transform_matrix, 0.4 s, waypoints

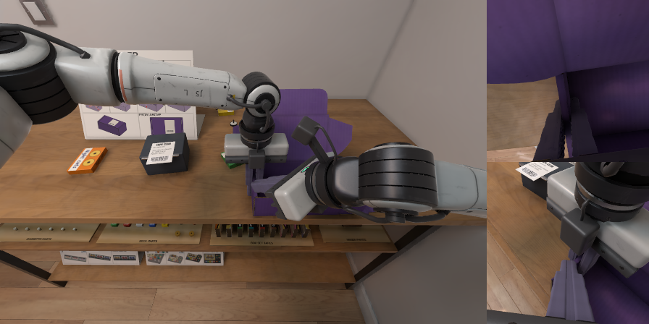R 424 2 93, 49 53 -69, 74 -68 1, 0. L 467 14 26, 1 0 -100, 12 -99 0, 9. Base. Head 6 43. Camera 150 8 418, 73 7 -68, 10 -99 0
right matrix: 0.465 0.735 0.493 0.424 0.514 -0.678 0.526 0.002 0.721 0.009 -0.693 0.093; gripper: 0.000
left matrix: 0.992 0.123 0.006 0.467 0.123 -0.992 -0.001 0.014 0.005 0.001 -1.000 0.026; gripper: 0.009
base: 0.000 0.000 0.000
head: 0.101 0.749

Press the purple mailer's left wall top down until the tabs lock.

right matrix: 0.476 0.735 0.482 0.424 0.518 -0.678 0.522 -0.001 0.711 0.002 -0.703 0.071
left matrix: 0.992 0.123 -0.003 0.467 0.123 -0.992 0.000 0.014 -0.003 0.000 -1.000 0.013; gripper: 0.006
base: 0.000 0.000 0.001
